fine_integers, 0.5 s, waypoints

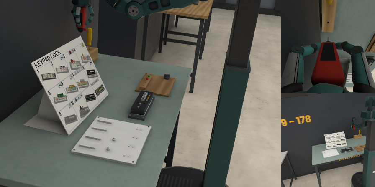R 693 -96 258, 1 0 -100, -88 47 -1, 41, tips 0 -30 151, 26 15 151, -23 13 150. Base. Camera -5 1752 744, 17 -90 -40, -97 -22 9
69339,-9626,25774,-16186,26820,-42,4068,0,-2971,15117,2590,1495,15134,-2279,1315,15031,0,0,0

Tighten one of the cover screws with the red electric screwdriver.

67859,9628,33255,-19049,24943,56,2611,0,153,13466,-1110,-1104,12330,1024,-586,12881,-3,0,-3
